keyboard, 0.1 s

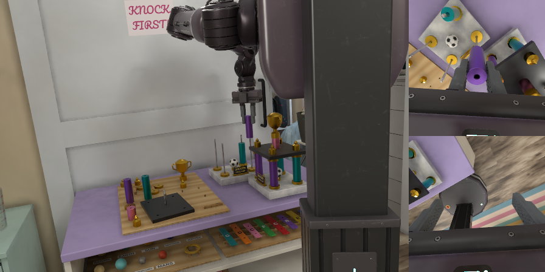R 495 124 1095, 0 100 0, 99 0 -12, 110. L 157 220 1265, 0 100 0, 86 0 -50, 27. Base. Camera 459, -2 21 98, 100 9 0

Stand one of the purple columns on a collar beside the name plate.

L> d1 f3 x7
